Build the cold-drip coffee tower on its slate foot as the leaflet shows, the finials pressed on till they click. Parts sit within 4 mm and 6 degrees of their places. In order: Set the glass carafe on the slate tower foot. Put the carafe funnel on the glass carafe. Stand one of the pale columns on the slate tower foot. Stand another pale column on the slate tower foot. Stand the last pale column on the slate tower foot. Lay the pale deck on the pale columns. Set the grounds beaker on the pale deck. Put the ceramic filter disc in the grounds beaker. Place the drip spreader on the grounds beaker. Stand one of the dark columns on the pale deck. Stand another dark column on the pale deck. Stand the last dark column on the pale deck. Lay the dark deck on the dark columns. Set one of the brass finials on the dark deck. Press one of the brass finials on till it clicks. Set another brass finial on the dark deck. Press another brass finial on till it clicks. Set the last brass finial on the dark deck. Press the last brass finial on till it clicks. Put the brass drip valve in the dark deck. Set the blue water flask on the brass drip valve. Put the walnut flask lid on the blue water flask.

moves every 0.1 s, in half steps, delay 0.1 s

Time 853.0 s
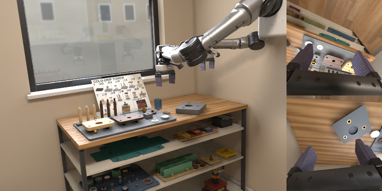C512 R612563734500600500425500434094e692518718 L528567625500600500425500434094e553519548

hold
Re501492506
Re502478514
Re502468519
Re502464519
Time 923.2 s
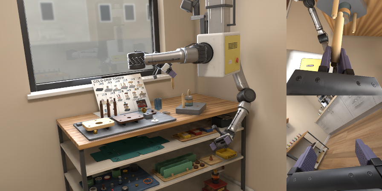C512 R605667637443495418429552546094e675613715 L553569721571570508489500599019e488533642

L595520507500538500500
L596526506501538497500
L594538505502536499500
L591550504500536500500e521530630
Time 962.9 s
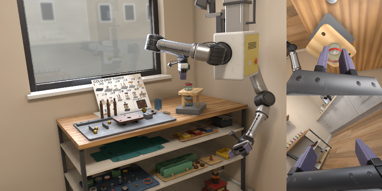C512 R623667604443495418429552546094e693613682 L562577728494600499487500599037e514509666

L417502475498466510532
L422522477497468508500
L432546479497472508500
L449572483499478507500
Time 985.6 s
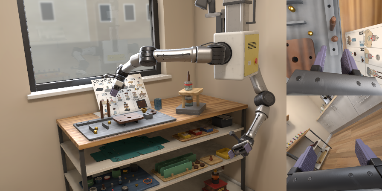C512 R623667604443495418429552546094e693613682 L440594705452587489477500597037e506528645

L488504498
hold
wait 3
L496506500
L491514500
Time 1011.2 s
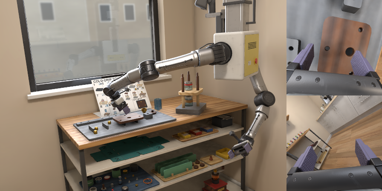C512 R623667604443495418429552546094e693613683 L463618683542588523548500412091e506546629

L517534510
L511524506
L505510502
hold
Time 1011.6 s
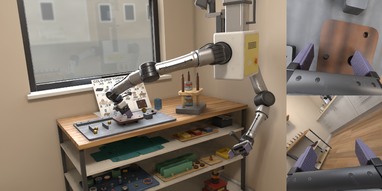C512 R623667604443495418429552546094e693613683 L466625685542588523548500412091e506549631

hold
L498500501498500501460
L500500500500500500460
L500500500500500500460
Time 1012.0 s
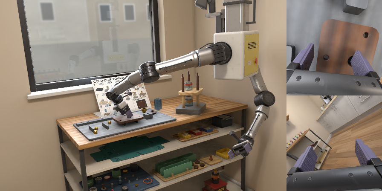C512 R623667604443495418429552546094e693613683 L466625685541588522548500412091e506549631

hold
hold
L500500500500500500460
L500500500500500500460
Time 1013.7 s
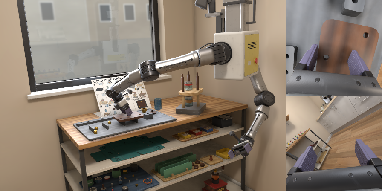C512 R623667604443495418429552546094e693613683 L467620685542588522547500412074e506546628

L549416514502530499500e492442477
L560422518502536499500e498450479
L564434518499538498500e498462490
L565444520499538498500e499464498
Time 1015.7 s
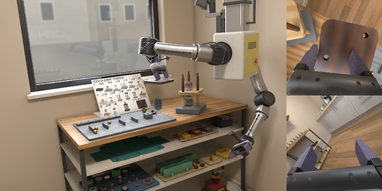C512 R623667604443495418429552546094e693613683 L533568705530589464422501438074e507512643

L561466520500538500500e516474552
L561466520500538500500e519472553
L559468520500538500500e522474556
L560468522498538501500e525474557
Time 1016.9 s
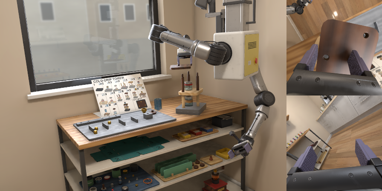C512 R623667604443495418429552546094e693613683 L573550719492588454402501520074e527495679

L555504522500534500500e554470549
L547520519501528502500
L534532514503522501500
L520532507502512499500
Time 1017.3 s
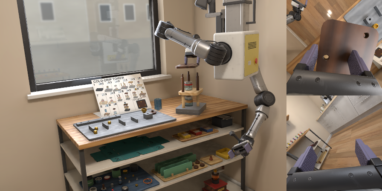C512 R623666604443495418429552546094e693613683 L583552723482588457408501540074e535492687

L508524503500504500500
L501512502
L500504500
hold
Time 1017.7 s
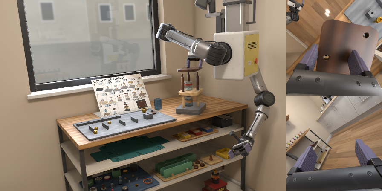C512 R623667604443495418429552546094e693613683 L586557723479588458411501545074e537495691

hold
L501504502
L501512502
L503522501501500502500
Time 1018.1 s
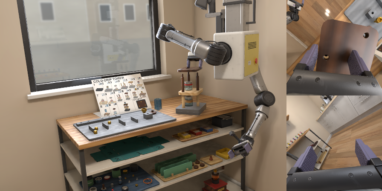C512 R623667604443495418429552546094e693613683 L586558723479589458411500545074e537495691

L503528501
L500532500
L500530500
L500524500
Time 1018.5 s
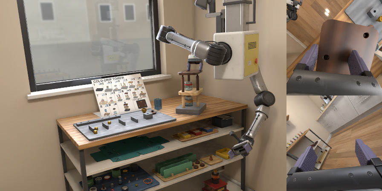C512 R623667604443495418429552546094e693613683 L587564724479588458411500545074e537499692

L501516502
hold
L500500500
hold
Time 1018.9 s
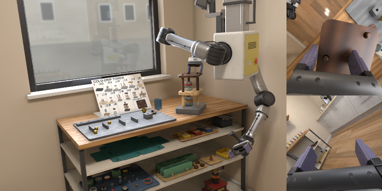C512 R623667604443495418429552546094e693613683 L587568724479588459411500545074e537501694

hold
L500500500500500500511
hold
hold
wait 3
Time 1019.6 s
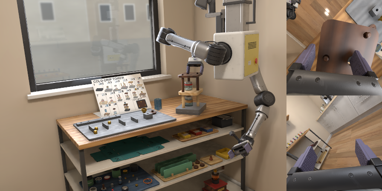C512 R623667604443495418429552546094e693613683 L587568724478588459411500545085e537501694

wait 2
L500490500
L498478501500500500460e504482494
L495462498500500500460e501472487
L486452493502500499460e492470477
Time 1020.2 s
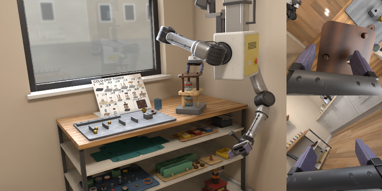C512 R623667604443495418429552546094e693613683 L586563723478588459411500545085e537498692

L466458482504500498500
L445474469504502498500
L426496460505502496464
L415516454507502495500
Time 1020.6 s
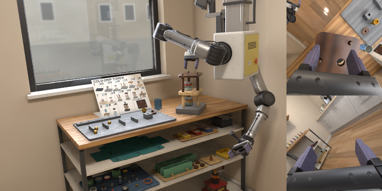C512 R623667604443495418429552546094e693613683 L578557719479590461411499546062e531494684

L411530451509502496500
L411534451507500497500e443520409
L412540453507500497500e450524408
L412542453507502497500e456528408
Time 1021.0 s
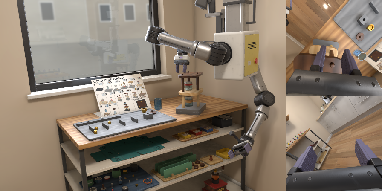C512 R623667604443495418429552546094e693613683 L558564708482593467411500547039e518498665

L414544452507502495500
L415542454507502495500
L415542454509502496500
L415544454509502496500
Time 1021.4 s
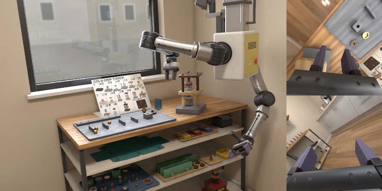C512 R623667604443495418429552546094e693613683 L539573698485595472412501548039e509506645

L414544452507502497500
L412544453507500497500e494526411
L413542455507500497500
L413542455507502497500
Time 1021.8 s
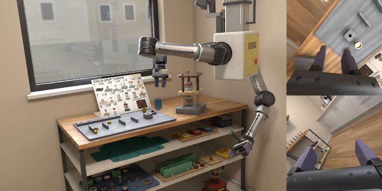C512 R623667604443495418429552546094e693613683 L520583688489597478413500549039e506513624

L415544454509502496500
L417544453509502496500
L415542454507502497500
L415542454507502497500e510520452
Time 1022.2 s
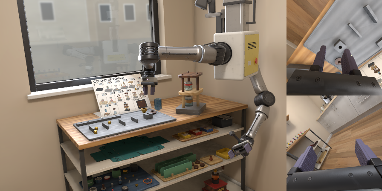C512 R623667604443495418429552546094e693613683 L502592678492598485413500550039e507520609

L413542455507500497500e508520464
L414542452507500495500e508520468
L415542454508502494500e506520478
L415544454509502496500e504520485
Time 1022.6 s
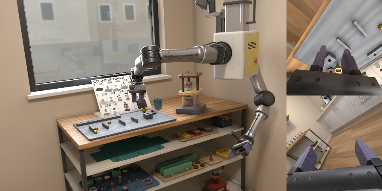C512 R623666604443495418429552546094e693613682 L483602667495599490414501551039e509525600

L415544454507500497500
L413542455507500497500
L416544458507502497500
L422548460507502497500
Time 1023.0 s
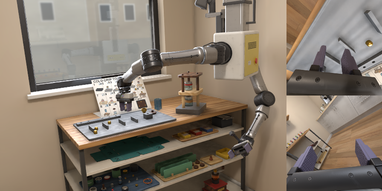C512 R623666604443495418429552546094e693613683 L462613656499600496414501552039e509532600

L436550467507502497500
L453548477
L474538490502500499500
L488526498
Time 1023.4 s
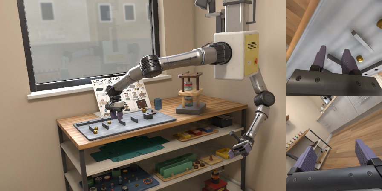C512 R623667604443495418429552546094e693613683 L452622650501600500415501552039e508538603

L496514500
hold
hold
hold
B504498500
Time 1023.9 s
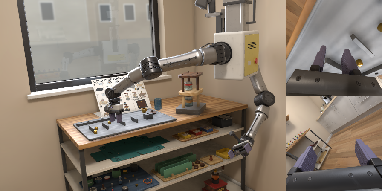C512 R623667604443495418429552546094e693613683 L451624650501600500415501552039e508540606

B515493500
B530488500
B542483500
B547479500
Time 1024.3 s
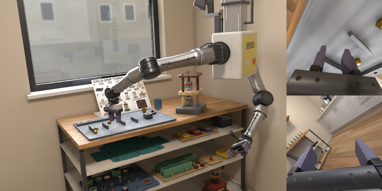C512 R620666609443495418429553546094e689613688 L448625655501600500415501552039e504540611

B546480500
B538485500
L499500494500500500500 B525490500
L501500493
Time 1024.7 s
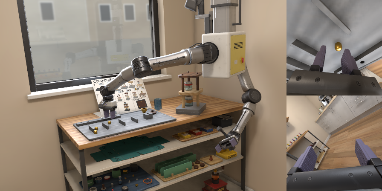C512 R609667629443495418429552547094e679613707 L437624675501600500415501552039e494540630

hold
hold
hold
hold
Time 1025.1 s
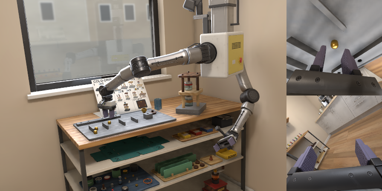C512 R609666630443495418429553546094e678613709 L437624676501600500415501552039e493540632

hold
hold
hold
hold
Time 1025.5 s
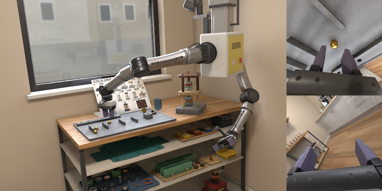C512 R608667630443495418429552546094e678613709 L436624676501600500415501552039e493540632

hold
L500510500
L500520500
L502536499
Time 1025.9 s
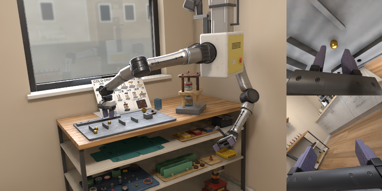C512 R608667630443495418429552546094e678613709 L436625676501600500415501552039e493541632

L502544499501500502500
L502540499
L500526500
L500512500498500501500
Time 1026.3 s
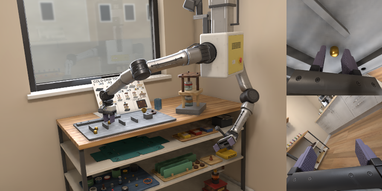C512 R608667631443495418429552546094e678613709 L436633676500600500415500552039e493545634

hold
hold
L500500500500500500461
hold
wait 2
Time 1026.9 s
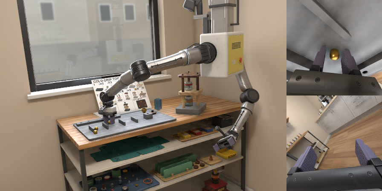C512 R608667630443495418429552546094e678613709 L436635676500600500415500552039e493546635

hold
hold
hold
hold
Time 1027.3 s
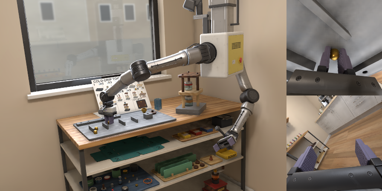C512 R608667630443495418429552546094e678613709 L436635676500600500415500552021e493546635

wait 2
L500490500
L500478500
L509460505
L523448512
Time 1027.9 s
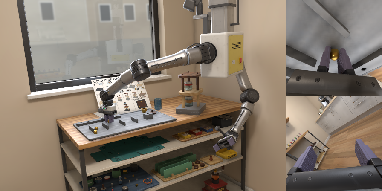C512 R608667631443495418429552546094e678613709 L437631677500600500415500552021e493545634

L547442523e503456466
L569442533e505454465
L582446543
L587452545
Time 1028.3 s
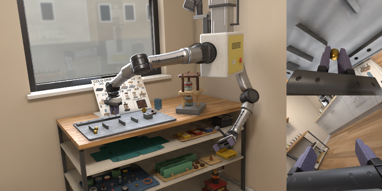C512 R608667630443495418429552546094e678613709 L448619682499600500415499552021e494536627

L590454546
L590454546
L590452546e498478496
L590452546e498478505
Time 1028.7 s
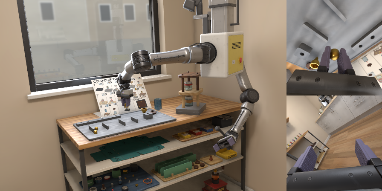C512 R608667630443495418429552546094e678613709 L470607693499600500415499552021e496530622

L590454548e497480508
L590454548501502497500e495482518
L590454548e492480523
L590454546
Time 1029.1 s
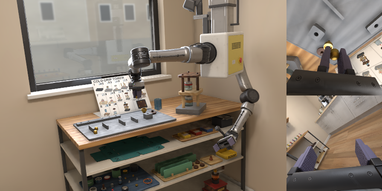C512 R608667631443495418429552546094e678613709 L487598702500600500415500553021e495527624

L590452548
L590452546
L590454546
L590454546e490472568
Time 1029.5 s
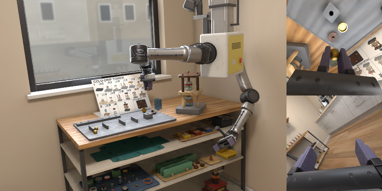C512 R608667631443495418429552546094e679613709 L506588712500600500415500553021e493523632

L590454546e492464573
L590454546
L590454546
L590452546
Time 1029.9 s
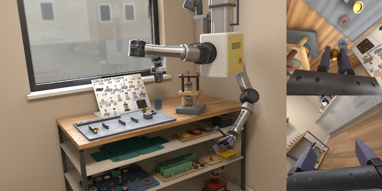C512 R608667631443495418429552546094e678613709 L526578722500600500415500553021e491516648

L588452547
L588454547e516458593
L590454546e523456594
L589454544e532458595
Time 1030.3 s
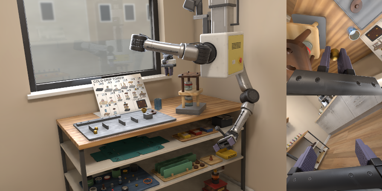C512 R608667630443495418429552546094e678613709 L545568732500600500415500553021e493508668

L589456544e538460593
L590458546501502497500e546460591
L590464548e550468590
L587476545e553476586
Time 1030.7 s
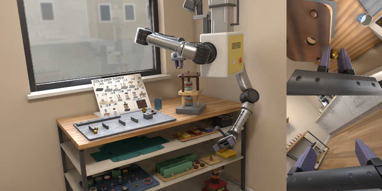C512 R608666630443495418429552546094e678613709 L565558742501600500416500554021e501499688

L575496537
L556512528
L531522517
L511522506
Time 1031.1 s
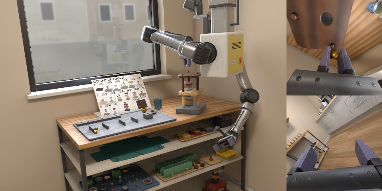C512 R608667631443495418429552546094e678613709 L580559750501600500416501554021e512497706

L503514501
hold
hold
hold
L500508500
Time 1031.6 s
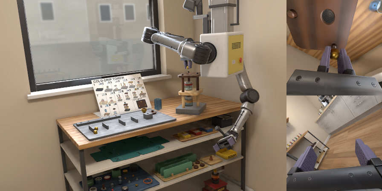C512 R608667631443495418429552546094e678613709 L580561750501600500416501554021e512498707

L500518500499500503500
L502524499
L502526499
L500522500
